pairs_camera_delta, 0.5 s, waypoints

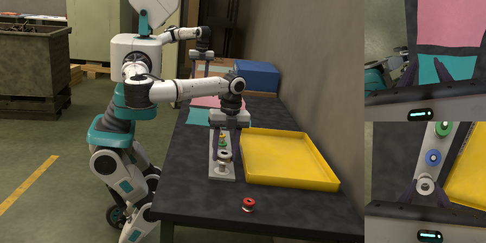R 143 121 1088, -7 93 36, 99 4 9, 53. L 91 -218 1718, -7 93 36, 100 3 9, 55. Base. Camera 567, 7 -93 -36

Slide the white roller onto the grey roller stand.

R: position x=-1 y=+10 z=+4 grip=-10 | L: position x=+0 y=+0 z=+0 | base forward=+0 left=+0 turn_left=+0.0
